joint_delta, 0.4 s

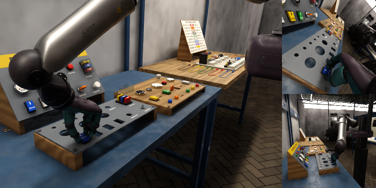R joints -39 84 25 49 131 -89 -21, 472 343 30, -1 -4 -100, 0 -100 4, 15, tips 15 32 124, 24 62 125, 7 62 125, -10 43 56, -22 42 50. Torso joints 867. Base. Camera 58 682 335, 53 -78 -33, -82 -57 4

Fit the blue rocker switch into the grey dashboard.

R505486503516501500502510t500494500i500506500m501506500r500500500l500500500 B500500500
